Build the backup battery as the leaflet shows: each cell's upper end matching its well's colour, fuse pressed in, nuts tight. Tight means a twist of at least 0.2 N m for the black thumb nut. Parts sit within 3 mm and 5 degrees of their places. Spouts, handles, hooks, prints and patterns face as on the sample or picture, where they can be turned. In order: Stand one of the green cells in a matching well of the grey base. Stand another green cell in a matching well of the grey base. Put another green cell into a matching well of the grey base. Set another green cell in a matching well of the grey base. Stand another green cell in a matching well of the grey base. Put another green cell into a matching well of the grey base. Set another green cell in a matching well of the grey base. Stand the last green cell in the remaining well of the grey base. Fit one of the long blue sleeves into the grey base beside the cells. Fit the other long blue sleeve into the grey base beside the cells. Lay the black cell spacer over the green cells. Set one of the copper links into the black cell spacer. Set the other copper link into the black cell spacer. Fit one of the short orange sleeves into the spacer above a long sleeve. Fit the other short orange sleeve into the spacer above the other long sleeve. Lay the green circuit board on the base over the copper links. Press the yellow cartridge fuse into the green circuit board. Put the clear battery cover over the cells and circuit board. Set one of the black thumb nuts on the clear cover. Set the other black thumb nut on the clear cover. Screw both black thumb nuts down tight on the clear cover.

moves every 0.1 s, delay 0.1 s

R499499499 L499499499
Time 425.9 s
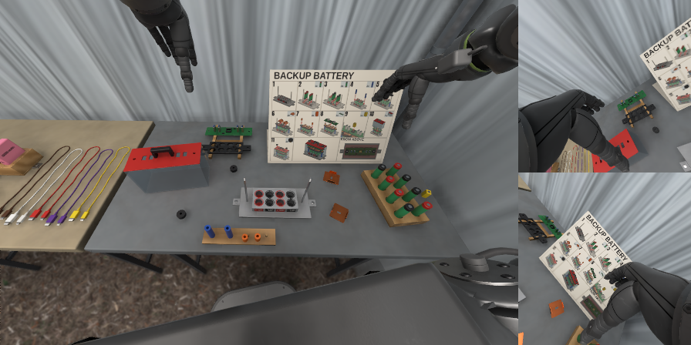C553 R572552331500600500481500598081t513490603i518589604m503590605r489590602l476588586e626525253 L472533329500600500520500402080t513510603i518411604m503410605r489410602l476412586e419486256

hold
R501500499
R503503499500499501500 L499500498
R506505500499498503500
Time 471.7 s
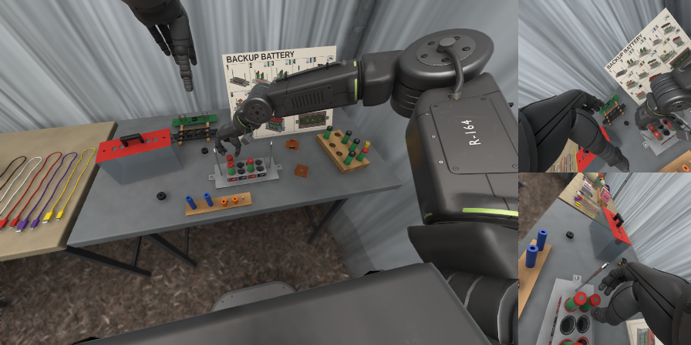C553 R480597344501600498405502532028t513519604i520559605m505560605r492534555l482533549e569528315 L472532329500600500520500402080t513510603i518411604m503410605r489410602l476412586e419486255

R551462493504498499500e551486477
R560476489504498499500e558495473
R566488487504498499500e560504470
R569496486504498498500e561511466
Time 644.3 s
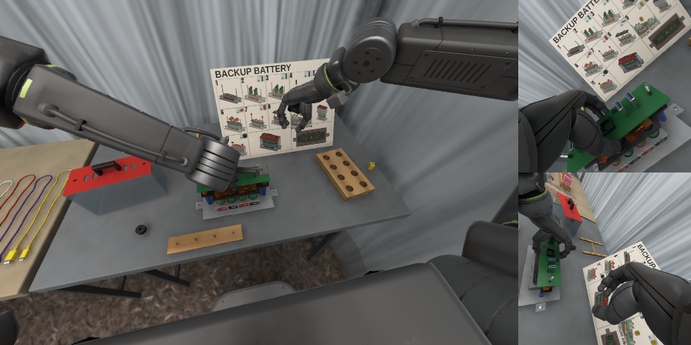C553 R523568337499600500417500556021t513523604i520556605m505557605r492534555l482533550e609523290 L485595316505600501519500402045t512489604i520431606m505432605r492465548l482465543e425510284

L499507499
hold
hold
hold
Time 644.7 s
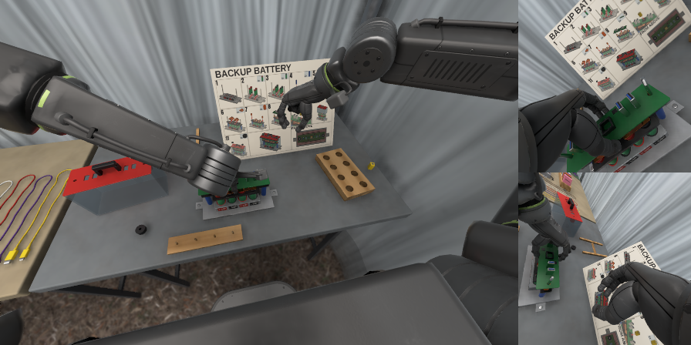C553 R523568337499600500417500556021t513523604i520556605m505557605r492534555l482533550e609523290 L485598316505600501519500402045t512489604i520431606m505432605r492465548l482465543e425512285

hold
Lt500492499i500504500m500504500
Lt501500500i500501500m500501500
Lt500501500i500499500m500499500
Lt500501500i500498500m500498500
Lt500501500i500497500m500498500
Lt500502500i500497500m500497500
Lt500505500i500496500m500496500r500501502l500500502
Lr500501505l500501503
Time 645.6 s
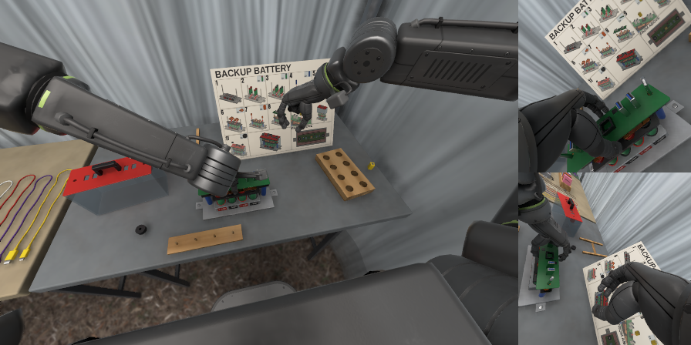C553 R523568337499600500417500556021t513523604i520556605m505557605r492534555l482533550e609523290 L485598316505600501519500402051t513492604i520428606m506429605r492465548l482465543e425512285

Lt500503500l501502503
Lt500501500l500501504
Lr500500502
Ll500500503
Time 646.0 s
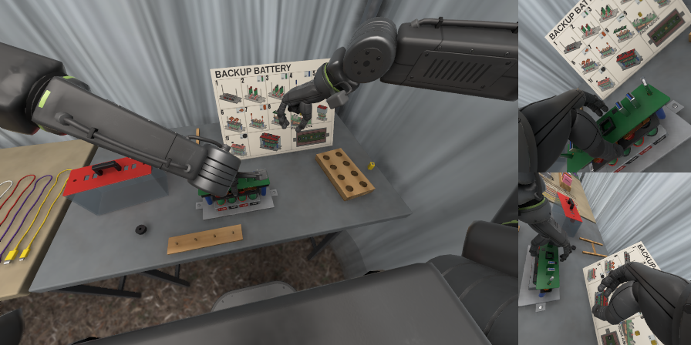C553 R523568337499600500417500556021t513523604i520556605m505557605r492534555l482533550e609523290 L485598316505600501519500402058t513496604i520425606m506426605r492466552l482467547e425512285

Lr500500502
hold
L500495499r500500502
L500489499
L499478499
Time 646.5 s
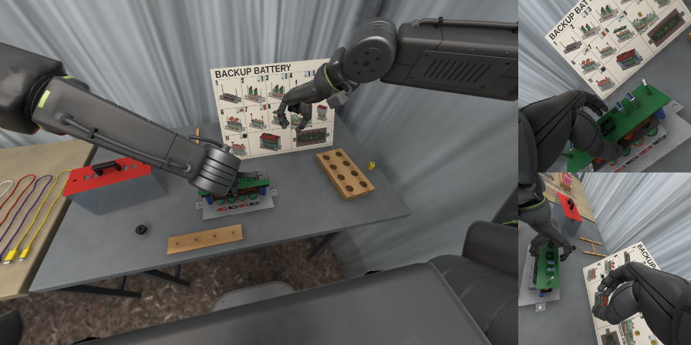C553 R523568337499600500417500556021t513523604i520556605m505557605r492534555l482533550e609523290 L485598316505600501519500402058t513496604i520425606m506426605r492466555l482467550e425512285

L499464499e494478483
L499454498e493473478
L500448498e492472475
L500452498
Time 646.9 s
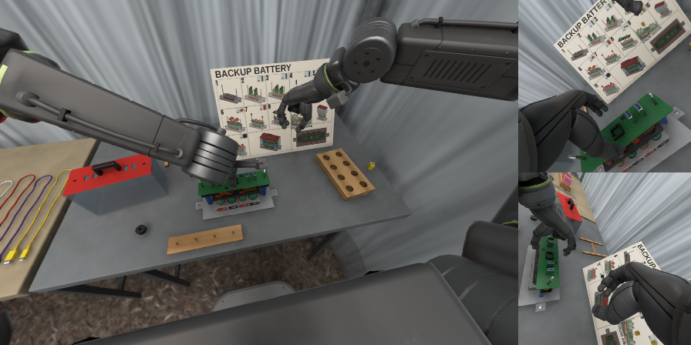C553 R523568337499600500417500556021t513523604i520556605m505557605r492534555l482533550e609523290 L485588316504600501519500402058t513496604i520425606m506425605r492466556l482467550e423505280

L499462499
L499475499
hold
hold
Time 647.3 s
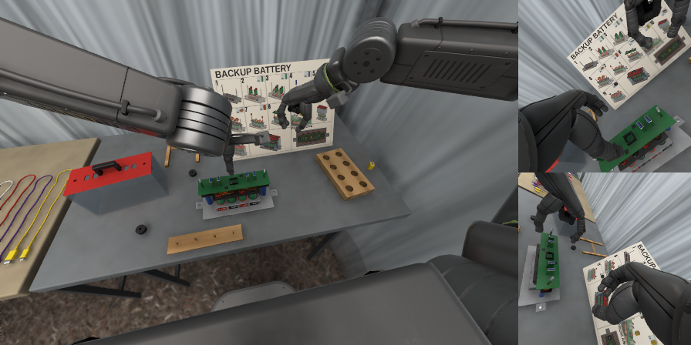C553 R523568337499600500417500556021t513523604i520556605m505557605r492534555l482533550e609523290 L485575316505600501519500402058t513496604i520425606m506425605r492466556l482467550e421499274

hold
hold
hold
B500501495
B500502487
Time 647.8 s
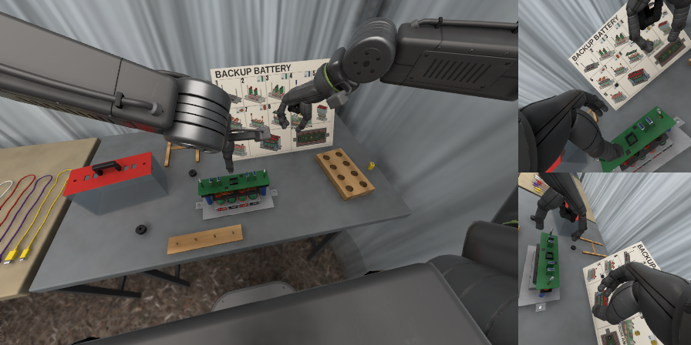C553 R523568337499600500417500556021t513523604i520556605m505557605r492534555l482533550e609523290 L485574316505600501519500402058t513496604i520425606m506425605r492466556l482467550e420499273

B499503478
B499504470
B499505461
B499506453
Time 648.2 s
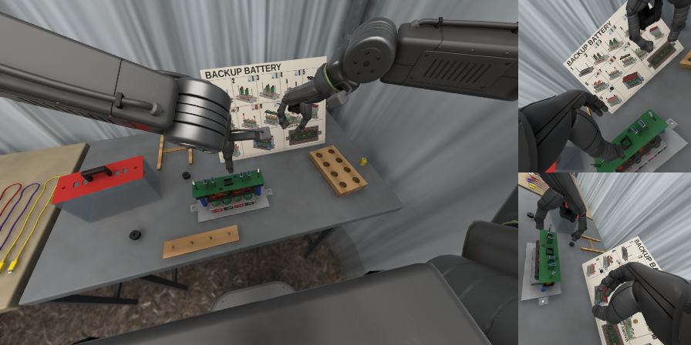C553 R523568337500600500417500556021t513523604i520556605m505557605r492534555l482533550e609523290 L485574316505600501519500402058t513496604i520425606m506425605r492466556l482467550e420499273

B499506445
B499507439
B499508433
B498509429
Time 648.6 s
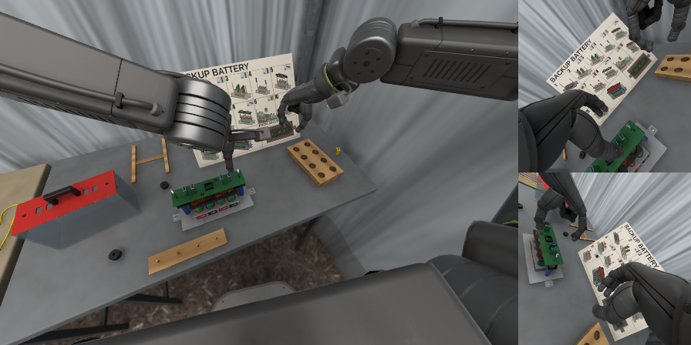C553 R523568337499600500417500556021t513523604i520556605m505557605r492534555l482533550e609523290 L485574316505600501519500402058t513496604i520425606m506425605r492466556l482467550e420499273

B498510425
B499510422
B499510419
B498511419
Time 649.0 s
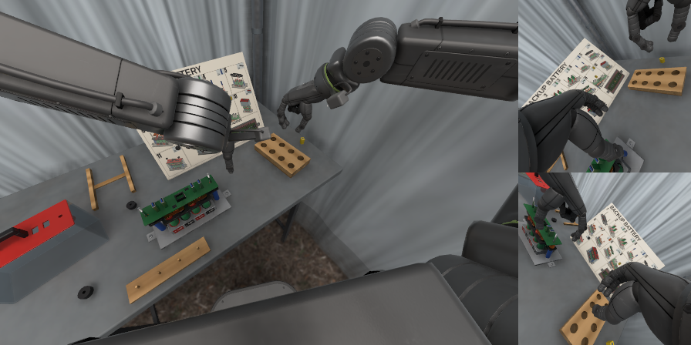C553 R523568337499600500417500556021t513523604i520556605m505557605r492534555l482533550e609523290 L485574316504600501519500402058t513496604i520425606m506425605r492466556l482467550e420499274

B498511419
B499510420
B499509422
B499509426
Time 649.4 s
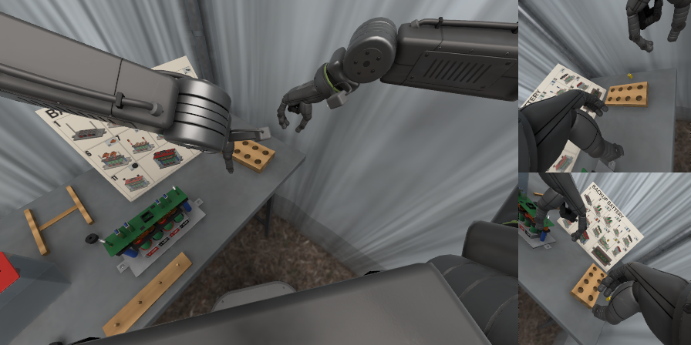C553 R523568337499600500417500556021t513523604i520556605m505557605r492534555l482533550e609523290 L485574316504600501519500402058t513496604i520425606m506425605r492466556l482467550e420499274

B499509430
B498509435
B498508441
B499506448
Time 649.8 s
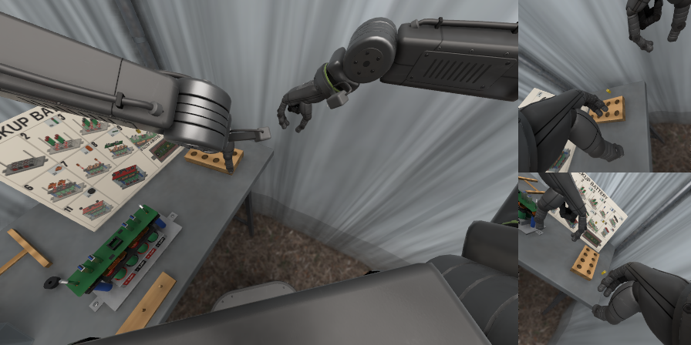C553 R523568337499600500417500556021t513523604i520556605m505557605r492534555l482533550e609523290 L485574316504600501519500402058t513496604i520425606m506425605r492466556l482467550e420499273

B499505456
B499505464
B500504472
B500502480
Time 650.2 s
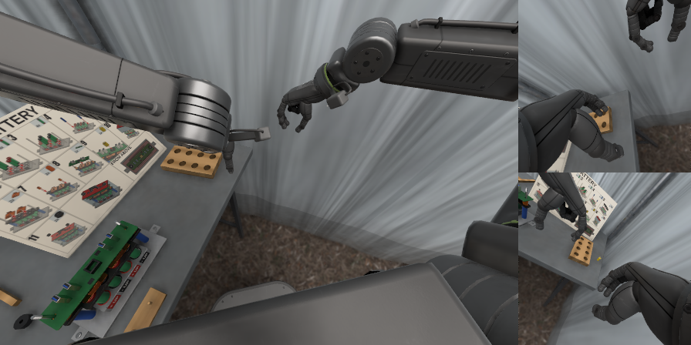C553 R523568337499600500417500556021t513523604i520556605m505557605r492534555l482533550e608523290 L485574316504600501519500402058t513496604i520425606m506425605r492466556l482467550e420499273

B500501489
hold
hold
hold
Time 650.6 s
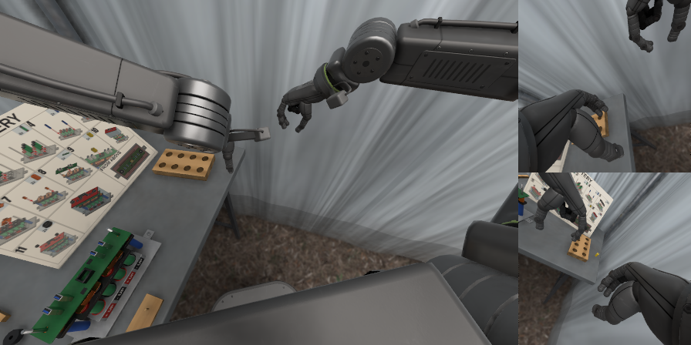C553 R522568337499600500417500556021t513523604i520556605m505557605r492534555l482533550e608523290 L485574317504600501519500402058t513496604i520425606m506425605r492466556l482467550e420499274

hold
hold
Lm500501500
Lt500503500i498496500m499511497
Lt500508500i495490500m499528484
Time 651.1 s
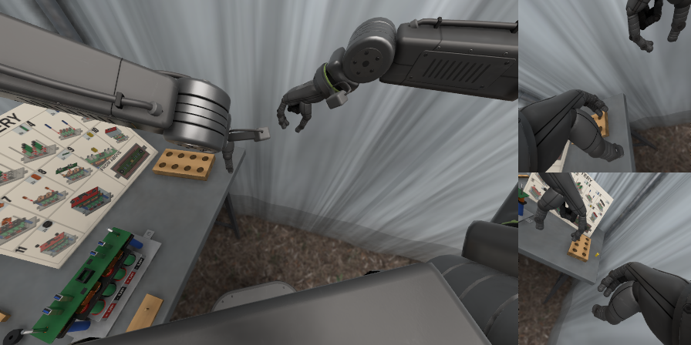C553 R522568337499600500417500556021t513523604i520556605m505557605r492534555l482533550e608523290 L485574317505600501519500402058t513496604i520425606m506426605r492466556l482467550e420499274

Lt500512499i494488498m499533469
Lt500511499i495491498m500525466
Li498496499m500509476
Li498497499m500503490
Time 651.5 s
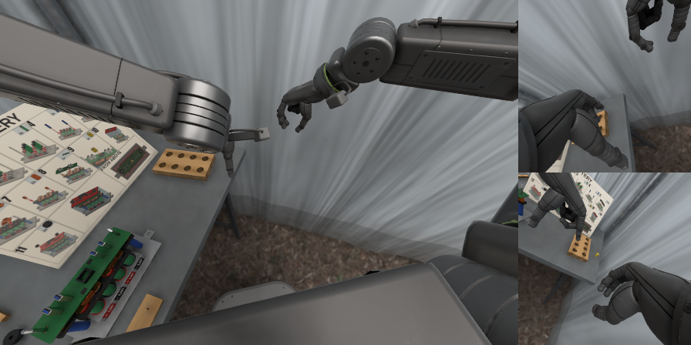C553 R522568337499600500417500556021t513523604i520556605m505557605r492534555l482533550e608523290 L485574317505600501519500402059t512509604i514413605m504462571r492466556l482467550e420499274

Lm501501495
Lm501501496
L497502502500501500500t500491501i500505501
L492505508500504500500t500485501i500511501
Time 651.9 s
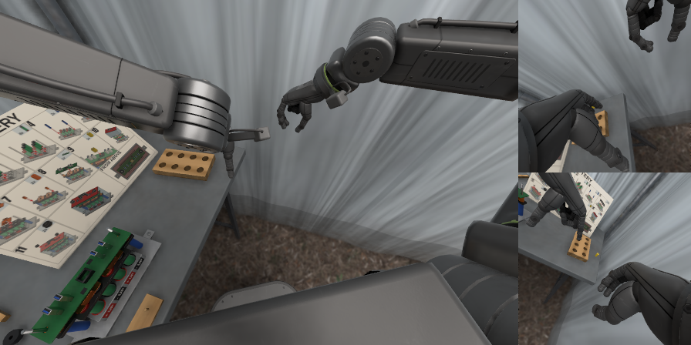C553 R522568337499600500417500556021t513523604i520556605m505557605r492534555l482533550e608523290 L485574317504600501519500402060t512510603i512411604m505463563r492466556l482467550e420499274

L485511519500508500500t500485501i500511501
L477517531500513501500t500488500i500512500
L471522540501517501500t500488500i500513500e473527504
L467525545501520501500t500487500i500512500e473529503
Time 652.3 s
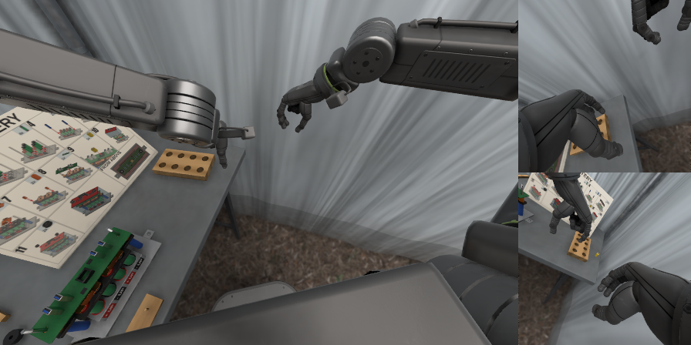C553 R522568337499600500417500556021t513523604i520556605m505557605r492534555l482533550e608523290 L480578324504600500509500400035t513493605i513427605m505464562r492466556l482467550e415503275

L465527548501521501500t500489500i500512500e474530503
L464527549501521501500t500499500i500502500e479530505
L464528550501521501500t501494499i501508499m500500499r500500498l500500499
L464527550502521501500t500499500i500504500m500500501r499500500l500500501e484539509
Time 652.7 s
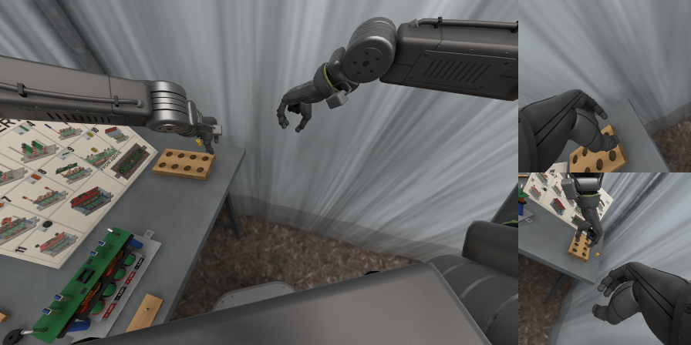C553 R522568337499600500417500556021t513523604i520556605m505557605r492534555l482533550e608523290 L469587340503600499485499401019t513483605i513437605m505464562r492466556l482467550e407513276

L463528550502521501500t500498500m499500500l501500500e488543511
L463528549502521500500t500492499i500508499m500500499r500500499l500500499
L463528550502521500500t500498500i500501500m500499500r501500500l501500500
L464526550502521501500t500501500i500499500m500500501l500500501
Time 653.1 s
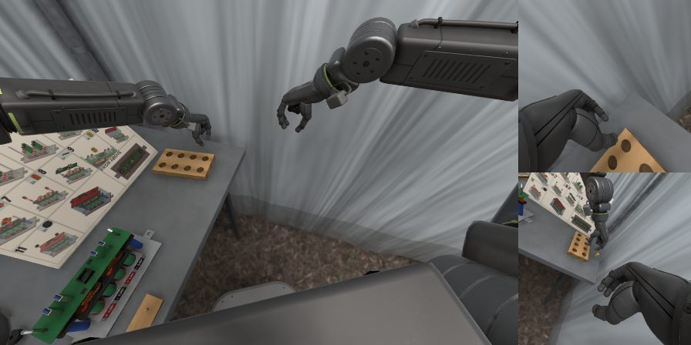C553 R522568337499600500417500556021t513523604i520556605m505557605r492534555l482533550e608523290 L457596356501600499461499408010t513477604i513445605m505464561r491466555l482467549e403526279

L465526550502520501500m500500501r500500501l500500501
L466526548501520501500
L472526538501517500500
L481525525501512499500
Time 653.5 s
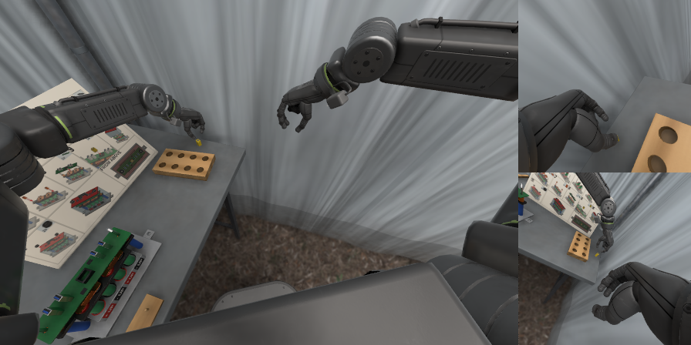C553 R523568337499600500417500556021t513523604i520556605m505557605r492534555l482533550e609523290 L446605373499600499441499419014t513480604i513442605m505463562r492466555l482467550e407544286

L490519512501507499500
L495511505
hold
hold
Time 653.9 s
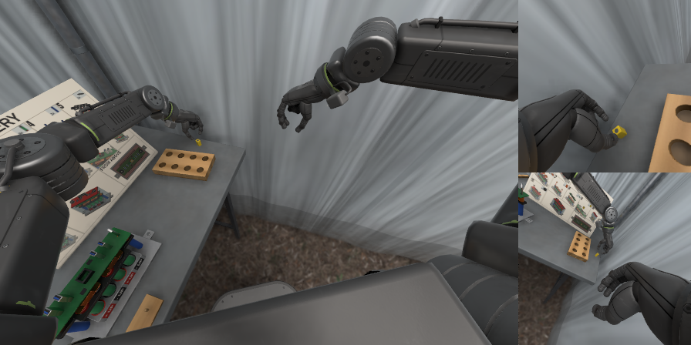C553 R522568337499600500417500556021t513523604i520556605m505557605r492534555l482533550e609523290 L442611378500600499434500425014t513480604i513442605m505463562r492466555l482467550e414554290

hold
hold
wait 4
L500505498
L500510498
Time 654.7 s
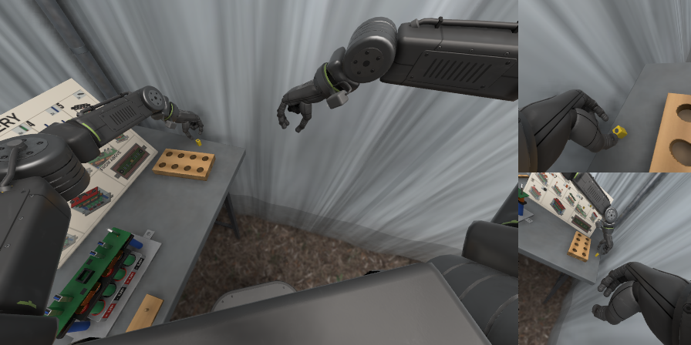C553 R522568337499600500417500556021t513523604i520556605m505557605r492534555l482533550e608523290 L442611378500600500434500425014t513480604i513442605m505463562r492466555l482467550e414554290

L499514498
L499515499
L499515499
L499512499
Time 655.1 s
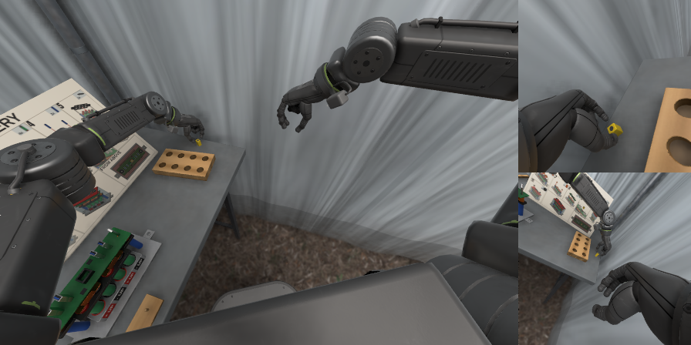C553 R522568337499600500417500556021t513523604i520556605m505557605r492534555l482533550e609523290 L442616378500600500434500425014t513480604i513442605m505463562r492466555l482467550e415557290

L500508498
hold
hold
hold
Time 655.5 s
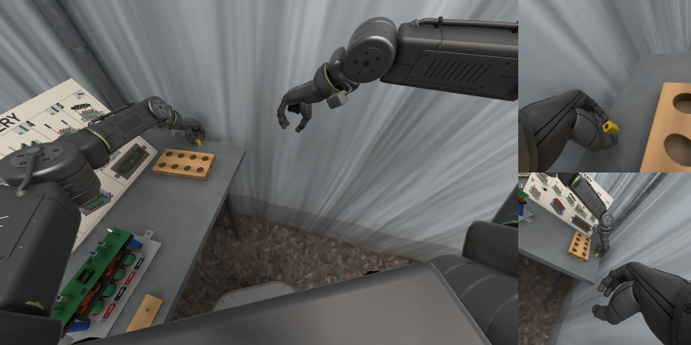C553 R522568337499600500417500556021t513523604i520556605m505557605r492534555l482533550e609523290 L442618378500600500434500425014t513480604i513442605m505463562r492466555l482467550e416559290

L499499499t500497500i500502500
Lt500495500i500504500
Lt500495500
Lt500496500i500504500
Lt500496500i500504500
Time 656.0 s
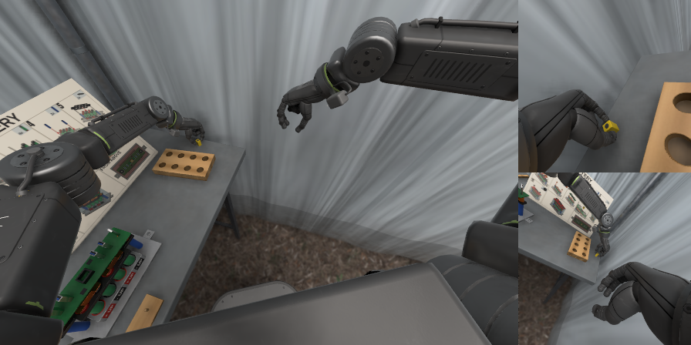C553 R522568337499600500417500556021t513523604i520556605m505557605r492534555l482533550e608523290 L442618378500600500434500425008t513475604i513446605m505464562r492466555l482467550e416559290

Lt500496500i500504500
Lt500496500i500504500
Lt500499500i500502500
Lt500496499i501504499m500500499r500500499l500500499
Lt500494498i501506498m500500497r500500497l500500498
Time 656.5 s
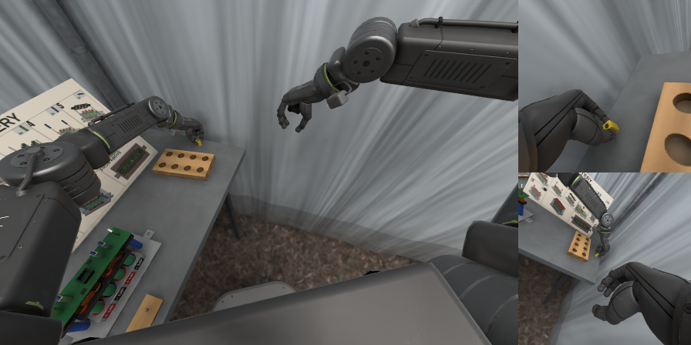C553 R522568337499600500417500556021t513523604i520556605m505557605r492534555l482533550e608523290 L442618378500600500434500425003t513472605i513449606m505464562r492466555l482467550e416559291

Lt500493498i501507498l501500498
L500493498m500500497l501500498
L501485497m500500497r500500498l501500498e496487499
L507475488501496500500r500500498l500500498e480474492
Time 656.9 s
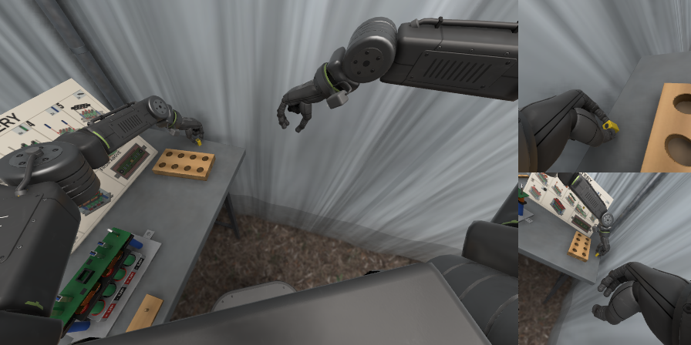C553 R522568337499600500417500556021t513523604i520556605m505557605r492534555l482533550e609523290 L442617378500600500434500425002t512472604i513450605m505463559r492466553l482467548e416558290

L515471476500491501500t501493498m500500498
L524471462500486500500
L530474453500483500500m500500498r500499499l500499499
L534482446500482499500
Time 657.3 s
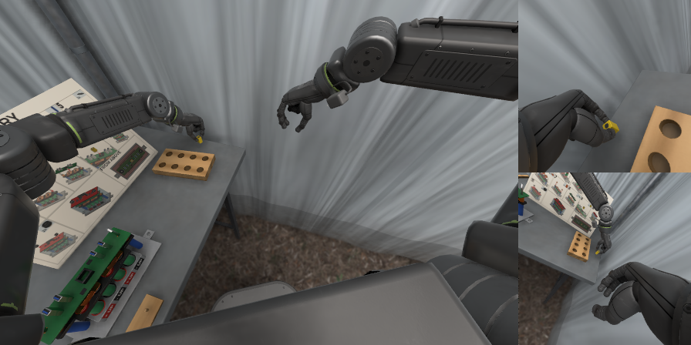C553 R523568337499600500417500556021t513523604i520556605m505557605r492534555l482533550e609523290 L447608371499600501443500418002t513471604i513450605m505463557r492466551l482467546e408547287

L536489443499482498500e490457485
L537496441499482498500e494472489
L537501442499482499500
L536507445500482500500
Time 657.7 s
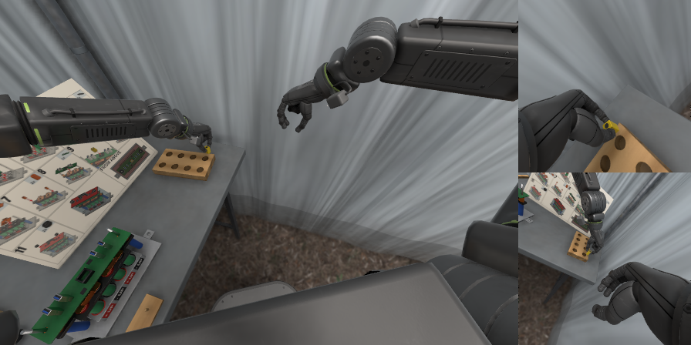C553 R523568337499600500417500556021t513523604i520556605m505557605r492534555l482533550e608523290 L459605353500600500461500408002t513471604i513450605m505463555r492465550l482466545e403532281

L533512451500482499500
L526515462500485499500
L518514473500489499500
L510509484
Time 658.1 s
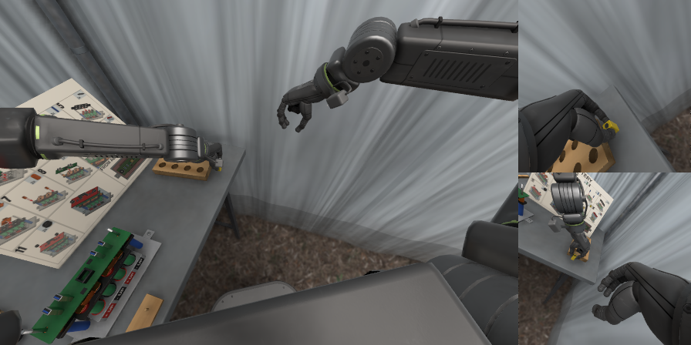C553 R522568337499600500417500556021t513523604i520556605m505557605r492534555l482533550e608523290 L470609338500600500480500402002t513471604i513450605m505463555r492465550l482466545e403533282

hold
hold
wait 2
R499498499 L500499499
R499495499e500495501 L500495499e502493501
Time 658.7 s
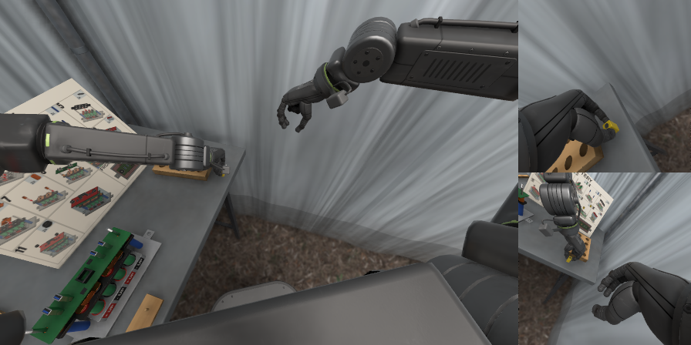C553 R522568337499600500417500556021t513523604i520556605m505557605r492534555l482533550e608523290 L472611335500600500483500401002t513471604i513450605m505463555r492465550l482466545e404535283

R499490499e500490501 L499490499e502488501
R499484499e500484500 L499484499e502482501
R499478498e500480500 L499478499e501479500
R499472498e500476500 L499473499e500475500
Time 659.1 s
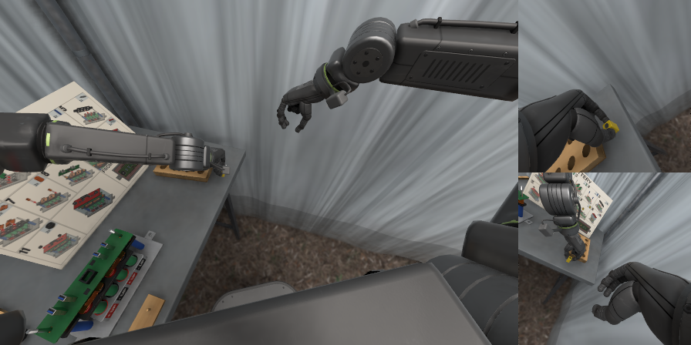C553 R522568337499600500417500556021t513523604i520556605m505557605r492534555l482533550e608523290 L472611335500600500483500401002t513471604i513450605m505463555r492465550l482466545e405534283

R499467499e500472500 L499467499e500471499
R500467499e500471500 L499467499e500470500
R499470499e500471500 L499470499e501471500
R499472499e500473500 L500472499e501473501
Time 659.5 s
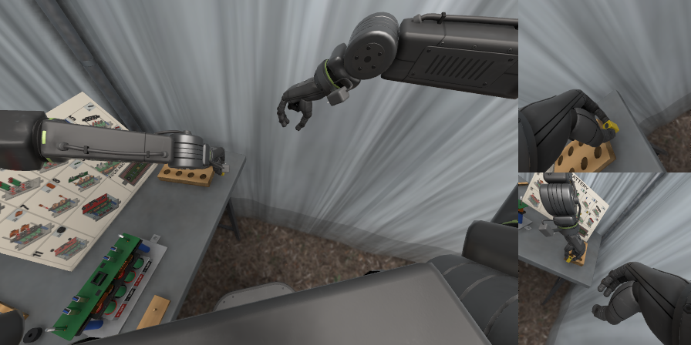C553 R522566337499600500417500556021t513523604i520556605m505557605r492534555l482533550e608523290 L472609335500600500483500401002t513471604i513450605m505463555r492465550l482466545e405533283

R499473499e500474500 L500473499e501474501
R499474499e500474500 L499474499e501474501
R499473498e500474500 L499473499e500474500
R499473498e500474500 L499474498e500474500
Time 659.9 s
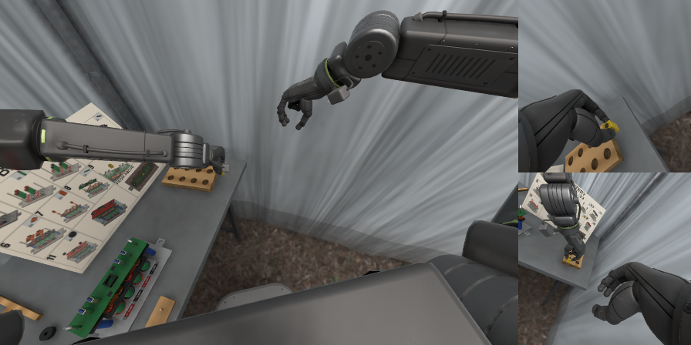C553 R522566337499600500417500556021t513523604i520556605m505557605r492534555l482533550e608523290 L472609335500600500483500401002t513471604i513450605m505463555r492465550l482466545e405533283

R499474498e500475501 L499474498e500475501
R499473499e500474501 L499473499e501474501
R499472499e500473501 L499472499e501473501
R499471499e500471500 L499471499e501472501
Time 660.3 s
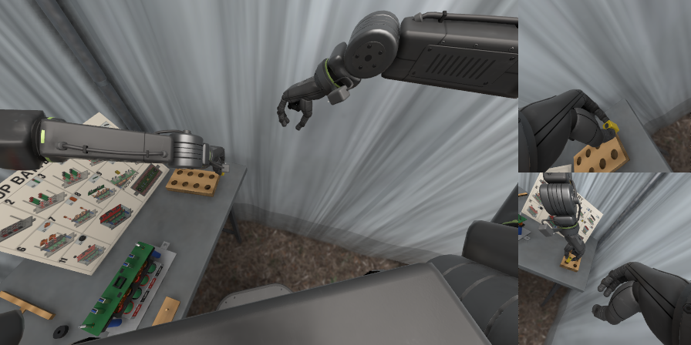C553 R522566337499600500417500556021t513523604i520556605m505557605r492534555l482533550e608523290 L472609335500600500483500401002t513471604i513450605m505463555r492465550l482466545e405533283

R499471499e500471500 L500471499e501472501
R499471498e500472500 L499471499e501472501
R499472498e500472500 L499472499t502494498e501473501
R500473498e500473500 L499473499e501473501
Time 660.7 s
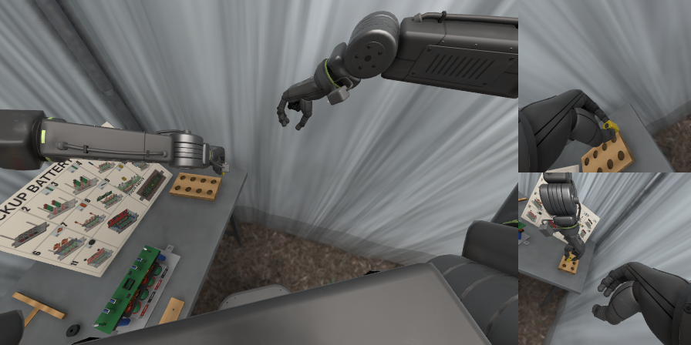C553 R522566337499600500417500556021t513523604i520556605m505557605r492534555l482533550e608523290 L472609335500600500483500401002t513471604i513450605m505463555r492465550l482466545e405533283

R500473499e500473500 L499473498e501473501
R499472499e500473501 L499473498e501473501
R499471499e499472501 L500471498e501472501
R499471498e499472501 L499471499e501472501
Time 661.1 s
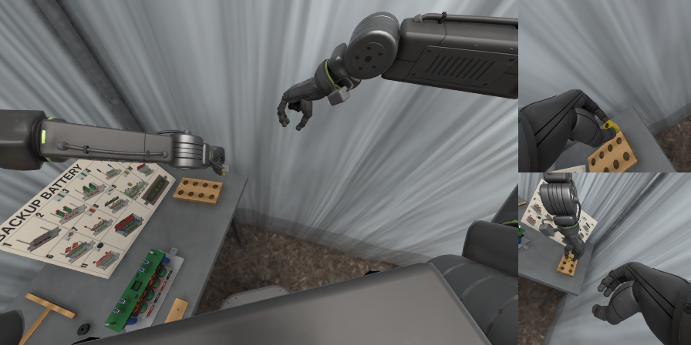C553 R523566337499600500417500556021t513523604i520556605m505557605r492534555l482533550e608523290 L472609335500600500483500401002t514471604i513450605m505463555r492465550l482466545e405533283

R499472498e500472500 L499472499e501473501
R499476498e500473501 L499476499e501475502
R499481499e500477501 L499482499e501480502
R499488499e500485501 L499488499
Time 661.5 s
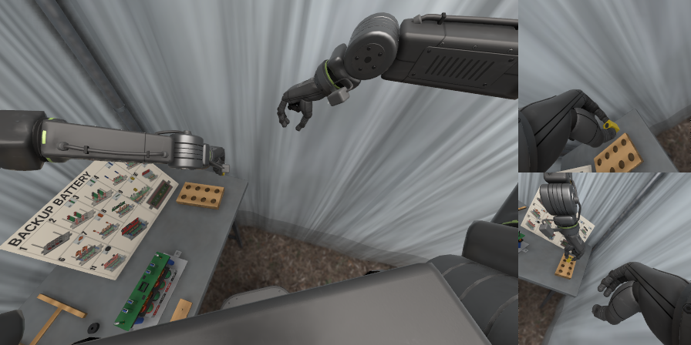C553 R522567337499600500417500556021t513523604i520556605m505557605r492534555l482533550e608523290 L472610335500600500483500401002t514471604i513450605m505463555r492465550l482466545e405533283

hold
hold
Lt499494499
hold
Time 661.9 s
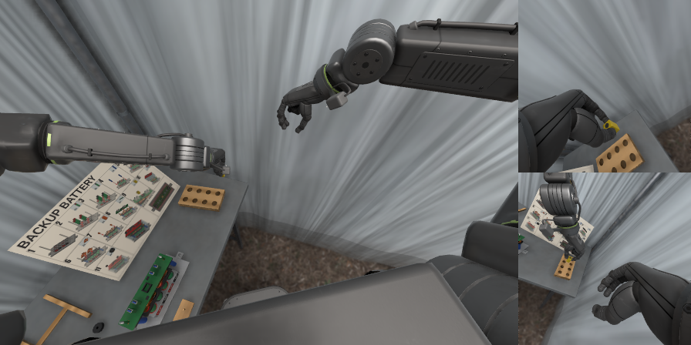C553 R523568337499600500417500556021t513523604i520556605m505557605r492534555l482533550e608524290 L472611335500600499483500401002t514471604i513450605m505463555r492465550l482466545e405534283

hold
L499499498
hold
B500500503
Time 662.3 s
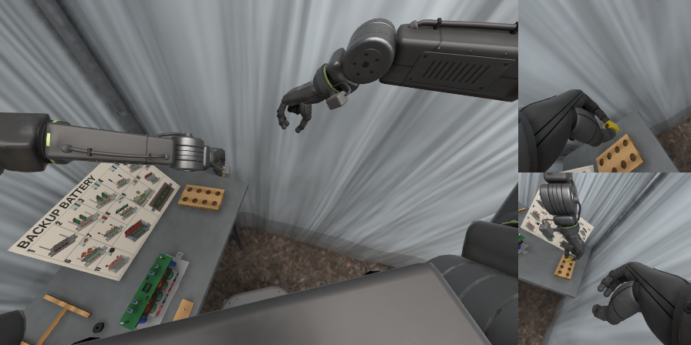C553 R522568337499600500417500556021t513523604i520556605m505557605r492534555l482533550e608524290 L472611335500600500483500401002t513472605i513450605m505463555r492465550l482466545e405534283

B501499511
B502499521
B502498530
B503498538
